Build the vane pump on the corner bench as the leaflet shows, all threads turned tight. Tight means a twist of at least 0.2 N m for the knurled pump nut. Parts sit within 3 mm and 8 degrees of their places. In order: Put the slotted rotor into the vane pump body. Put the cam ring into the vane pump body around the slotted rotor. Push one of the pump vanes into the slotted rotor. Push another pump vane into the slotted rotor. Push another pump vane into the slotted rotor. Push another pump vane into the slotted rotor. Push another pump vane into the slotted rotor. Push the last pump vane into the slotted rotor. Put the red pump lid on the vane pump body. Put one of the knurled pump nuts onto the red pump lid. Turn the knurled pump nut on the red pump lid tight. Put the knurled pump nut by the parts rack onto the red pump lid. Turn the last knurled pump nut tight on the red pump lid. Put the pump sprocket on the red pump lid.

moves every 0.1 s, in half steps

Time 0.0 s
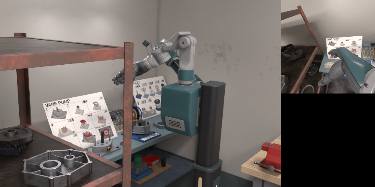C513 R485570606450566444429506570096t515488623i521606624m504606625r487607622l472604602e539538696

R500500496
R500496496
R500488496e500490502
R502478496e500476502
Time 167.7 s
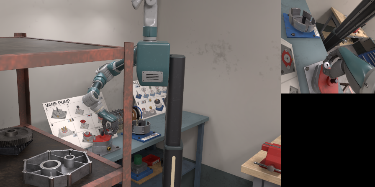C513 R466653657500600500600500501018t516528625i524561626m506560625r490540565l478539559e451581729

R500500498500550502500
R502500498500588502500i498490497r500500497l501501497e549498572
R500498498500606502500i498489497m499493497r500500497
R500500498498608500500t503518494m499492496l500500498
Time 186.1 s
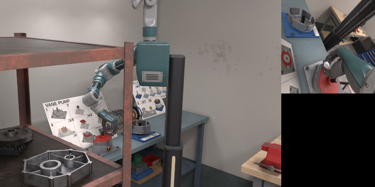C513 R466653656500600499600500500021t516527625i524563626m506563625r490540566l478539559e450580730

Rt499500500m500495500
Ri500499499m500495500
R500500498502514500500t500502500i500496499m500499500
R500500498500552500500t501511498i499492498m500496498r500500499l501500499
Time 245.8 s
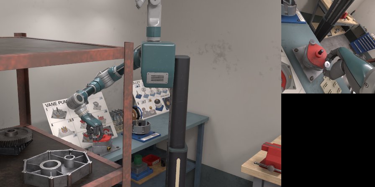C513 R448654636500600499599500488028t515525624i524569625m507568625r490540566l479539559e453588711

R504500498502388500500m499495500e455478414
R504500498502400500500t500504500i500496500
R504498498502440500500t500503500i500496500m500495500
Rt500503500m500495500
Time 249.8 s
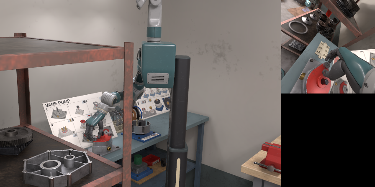C513 R448654637500600501436500423032t515523624i524569625m506570625r490541561l478540555e498609730

R500498498500392498500r500501503l501498503
R500498498500392498500r500500502l501499503
R498498498500394498500t500501500i500501500r500498503l501499503
R500498496500394498500t501506499i500499500m500497499r500498502l500500502
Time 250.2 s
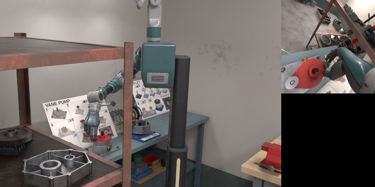C513 R448654637500600501498501400032t515523624i524570625m506570625r490541564l479539558e477594735

R502500494500392498500t500502500i500498500m500498500r500499502l500500501
R504500494500390498500t500507499m500497499r499500500
R504500494500388498500t500498501i500501501m500500501r500500501
R504498496502386500500t500502500i500499500m500499500
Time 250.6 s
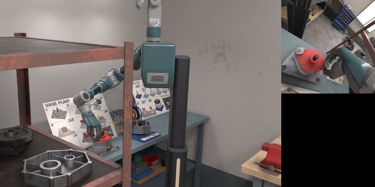C513 R448654636499600500576500435026t515527624i524570625m506568625r490540566l479539559e462590724

R504498496502386500500t500497501m500501501
R504500498502386500500
R504500498502386498500t500503500i500496500m500496500
R504500498504386500500t500505500m500495500e455478412
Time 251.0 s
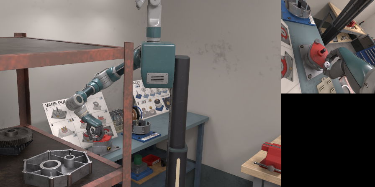C513 R448654636500600499600500500026t515526625i524567625m506567626r490540566l479539559e451588707

R504498498504404500500i500496501m500494500
R502498500504446500500t500499500i500496500m500495500
Rt500499500i500501500m500494500
R502500500t500508498i500497499m500497499r500500499
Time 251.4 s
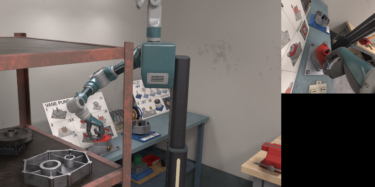C513 R449654636500600500590500543020t515528625i524565626m506561626r490540566l479539559e447585698

Rt501517495i499494498m500495497r500500497l500501498
R500500498500518500500t502525492i499489497m500492495l501500497
R502500498500558500500t503522492m500491495r500500497l501500497
R502500500500594502500t503521493i498489497r500500497l501501497
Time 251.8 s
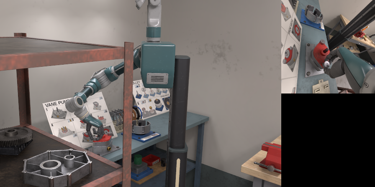C513 R448654636500600500598500518016t514532624i525564625m506561625r490540563l479539556e448586701

R502500500498610502500r500500497l501500498e539516582
R502498500498612500500r500500497l500500498
R502498500498612500500t505521493r500500497l500500498
R502498500498614500500
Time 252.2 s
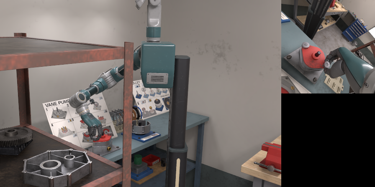C513 R448654636500600501582500442016t513531624i524563625m506561625r490540559l479539554e458590717

R502498500498614502500
R502498500498612502500t506521493r500501498l500501498
R502498500498610500500
R504498498498608500500e582526547
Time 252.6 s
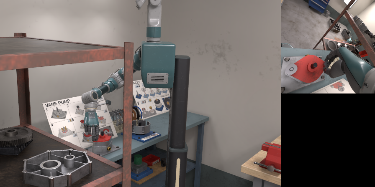C513 R448654637500600501515501401016t515532624i524564626m506561625r491541557l479541552e472592732

R506498498498606502500t505520493i498488496r499501499l500501499e594544527
R506498498498606502500
R506498496498608502500
R506498494498610502500r500502499
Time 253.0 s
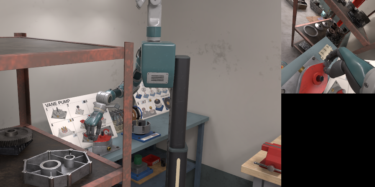C513 R448654637500600500442501418016t515532624i524564625m506561625r490541557l478541551e491603734

R506498494498612502500
R504498494498614502500
R504498494500614502500
R502498494500614502500
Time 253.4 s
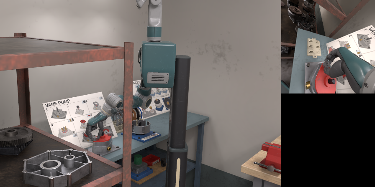C513 R448654638501600500401501486016t514532624i524564625m506561625r490543556l478541551e510619716

R502498494500612502500e559550361
R500498494500608502500t507521493
R500498496500588502500
R500498496500560502500t505515496i498492498m499494498
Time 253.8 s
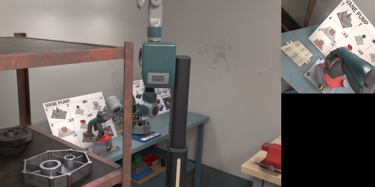C513 R449654638501600500412501547016t514532624i524564625m506561625r490543556l478541551e520627690

R498498496500510502500t501504499i500498499m500498499
R498498496500464502500t499500500i500501500m500501500e488494548
R498498498500424500500t499499500i500501500m501502500
R498498496500400500500t500499500i500502500m500502500e461474628
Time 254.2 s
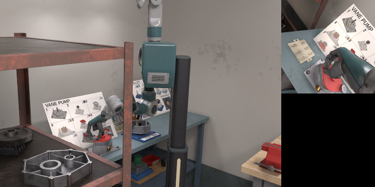C513 R448654637500600500405500531020t514529625i524565626m506563625r490543556l478541551e518626696

R500500496500390500500t500498500i500502500m500502500
R502500498500388500500t500494500i500506500m500507500r500499502l500499501
R500500500500388500500i500504500m500507500r500498504l500499503
R500500498500388500500t500494500m500505500r500499503l501498506
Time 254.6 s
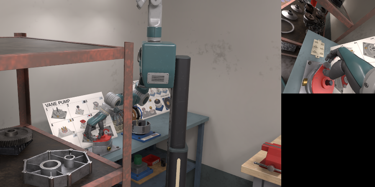C513 R448654637499600501417500445031t515524625i524570625m506570625r490541559l478540553e506616722

R500500498500388498500t500495500r500499506
R500498498500390498500l500500503
R498498500500392498500r500500504l500500503
R500498498498394498500t500503500i500498500m500498500r500499504l500500503
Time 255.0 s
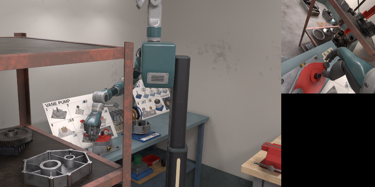C513 R448654637500600501481501402035t515520624i524570625m506571625r490541564l478539558e485600735

R500498496498394498500t501507499i499497499m500497499r500499502
R500498496500394500500t501515497i499494498m500494498r500500499l501500499
R502498494500392500500t502521495i499490498m500491497r500500497l501500497
R504498494500388498500t501518495i499491498m500492497r500500497
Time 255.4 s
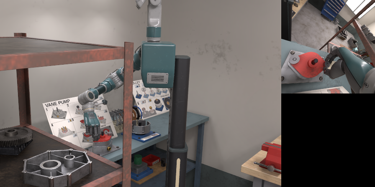C513 R448654637499600500555501416018t516532623i523565624m506564623r490540563l479539557e468592729

R504498494500386498500t500509498i499494499m500496499r500500497l501500497
R506498494502386498500t500505499i500496499m500499500r500500497
R506498494502388498500t500502500i500498500m500501501r500500497l500500498
R506498496502388500500t500503499r500500497l500500498
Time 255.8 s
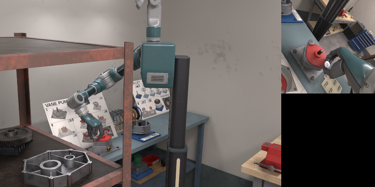C513 R448654636500600499598500482019t516530624i524565625m506564624r490540560l479539555e455590713

R506500498502386500500t500510497i499495499m500497499r500501498l500501498e453478414
R506500498504392500500t500517495i499492498m500494498r500501498
R504500498504428500500l500501498
R504500498502468500500t501518494i499490498m500493498r499501498
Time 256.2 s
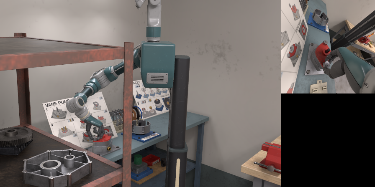C513 R448654636500600500591500542017t516532623i524564625m506563624r491541558l479541552e447586698

Rt500518494i499490497m500492498l500501499
Rl500501499
Rr500501499
R504500498m499493497
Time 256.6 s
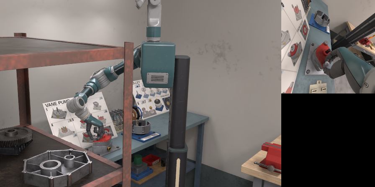C513 R448654636500600500590500543017t515531624i524563625m507563624r490542556l478542551e447586698

R504500498502506500500
R504500498500540500500
R504500498498582500500
R504500498498606500500e535518574
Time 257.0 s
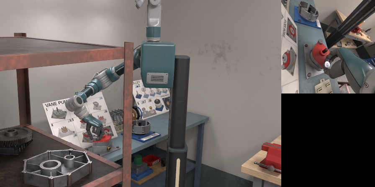C513 R448654636500600500600500506016t514531623i524563625m506562624r490542556l478542551e450588703

R502500498500612500500t503519494r500501499
R502498496500612500500
R502498496498612500500
R502500498498612502500
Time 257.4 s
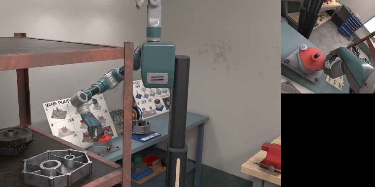C513 R448654637500600500574500432016t514532624i524563625m506562624r490543556l478542551e460591720

R502498498498612502500
R502498498498610502500t504517494i498492498m500494498
R500498498498608500500t505519494i498491498
R502498498498604500500t504517494
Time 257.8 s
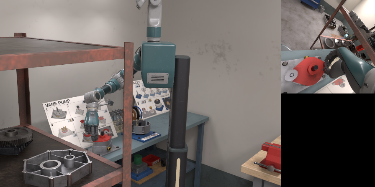C513 R448654637500600501513501401017t515532624i524564625m506563624r490543556l478542551e475594734

R502500496498602502500t503516495i498491497m500495498
R504500496498602502500t502513496i498492498m500496499
R504500496500606502500t503516495i498491497m500495498
R502500496500610500500t503518494i498490497m500494498
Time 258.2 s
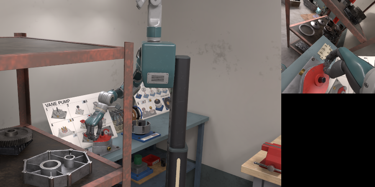C513 R448654637500600500434500424017t515531624i524564625m506563625r490543556l478542551e492604734

R502500496500612502500t503519493m500493497
R502500496500614502500
R500500496500614502500
R500500496502612500500
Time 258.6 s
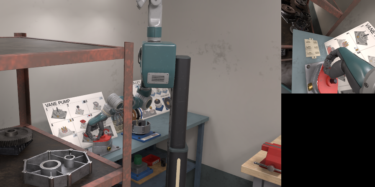C513 R448654637500600499400500496016t515531624i524563625m506562624r490543556l478542551e510620714

R500498498502612500500e547544362
R500498498502600500500
R500498498502578500500t504518494m500494498
R500498498502534500500t502509498i499496499m500497499
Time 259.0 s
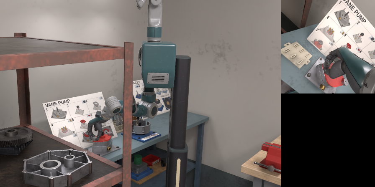C513 R448654637500600499415500553017t515531624i524563625m506562624r490543556l478542551e518627689

R500498498502486500500t499500500i500501500m500501500
R500500500502440500500t500499500e479490576
R500500500502408498500t500499500i500502500m500502500
R500502500502392498500t500499500i500502500m500502500e453462634
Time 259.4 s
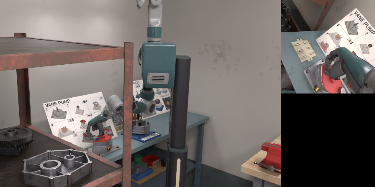C513 R448654637499600500402499522021t515528624i524565625m506564625r490543556l478542551e515625701

R502502498502388498500t500498500i500503500m500504500
R502502498502388498500t500496500i500504500m500505500r500499502l500499501
R502500496502388498500t500495500i500504500r500498506l500498505e415422611
R502500498500388498500t500496500r500499504l500499504
